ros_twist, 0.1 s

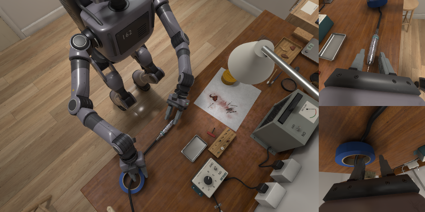R 657 -468 53, 52 -18 -83, 49 86 12, 42. L 580 -177 40, 28 -73 -62, -95 -13 -27, 42. Camera 738 -443 913, -27 29 -92, 72 69 1

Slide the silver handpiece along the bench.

right_twist: {linear: {x: -0.049, y: 0.081, z: 0.078}, angular: {x: 0.37, y: 0.18, z: -0.22}}
right_gripper: {position: 0.052}
left_twist: {linear: {x: -0.083, y: 0.140, z: 0.108}, angular: {x: 0.00, y: 0.00, z: 0.00}}
left_gripper: {position: 0.042}
